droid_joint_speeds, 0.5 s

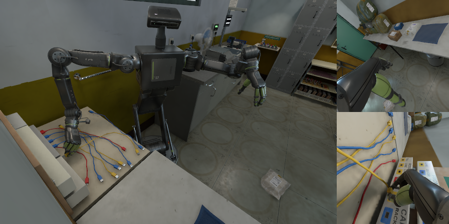R joints 8 102 -80 103 -70 -38 116, 280 -598 54, 35 -58 -74, 87 50 2, 3, tips 15 34 124, 16 59 126, 7 45 63, -11 44 55, -22 42 50. L joints 76 58 -41 106 67 -98 35, 499 313 391, 0 0 -100, -100 0 0, 96, tips 15 12 123, 21 -106 124, 4 -106 125, -13 -107 122, -28 -104 102. Torso joints 452. Base. Camera 948 -364 763, -72 36 -59, 39 92 9

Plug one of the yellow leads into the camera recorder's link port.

[0.01, -0.01, 0.01, -0.06, -0.05, 0.03, 0.06, 1.00, 0.000, 0.000, 0.000, 0.000, 0.000, 0.000, 0.000, 0.000, 0.000, 0.000, 0.000, 0.000, 0.000, 0.000, 0.000, 0.00, 0.00, 0.00, 0.00, 0.00, 0.00, 0.00, 0.00, 0.000, 0.000, 0.000, 0.000, 0.000, 0.000, 0.000, 0.000, 0.000, 0.000, 0.000, 0.000, 0.000, 0.000, 0.000, 0.000, 0.000, 0.000, 0.000]
